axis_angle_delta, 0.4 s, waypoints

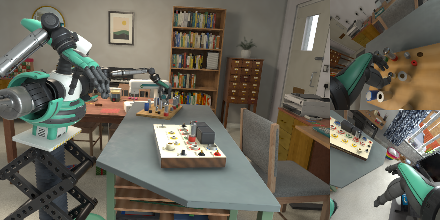R 341 -327 289, 1 0 -100, 100 0 1, 96, tips 15 -12 123, 21 106 124, 4 106 125, -13 107 122, -28 104 102. L 432 693 85, 0 -1 -100, -94 -34 1, 27, tips 15 -26 125, 24 -68 126, 6 -67 125, -10 -40 66, -21 -39 60. Base. Camera 684 -1038 433, -13 96 -24, 99 15 5

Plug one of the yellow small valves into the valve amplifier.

right position: 0.0 0.0 0.0; rotation: 0.25 0.97 -0.03 0.5
left position: 0.0 0.0 -2.0; gripper: 2.5; thumb: 0.0 -0.2 0.0; index: 0.0 0.3 0.0; middle: 0.0 0.1 0.0; ring: 0.0 0.0 0.0; little: 0.0 0.0 0.0
base: 0.0 0.0 0.0
